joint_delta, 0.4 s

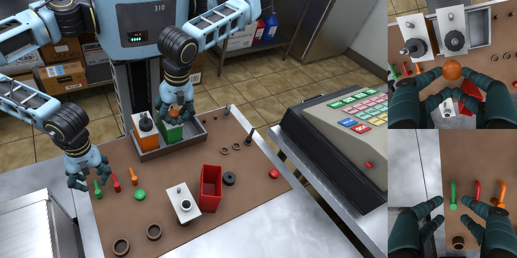R joints 80 69 -88 109 81 -81 -49, 462 -306 83, 8 0 -100, 0 100 0, 28, tips 18 -22 131, 19 22 131, -19 22 131, -19 -22 131. L joints 113 6 -103 83 -67 83 152, 442 -48 212, 0 1 -100, 20 98 1, 26, tips 18 20 130, 19 -22 131, -19 -8 126, -19 6 126. Torso joints 690. Base. Camera 862 -257 703, -55 36 -75, 46 88 9

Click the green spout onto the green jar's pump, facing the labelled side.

R500498500500500499501501t500499500i500500500m500500500r500500500 L513406535428523528496485t500487496i500521492m500504498r500496498 B500500500
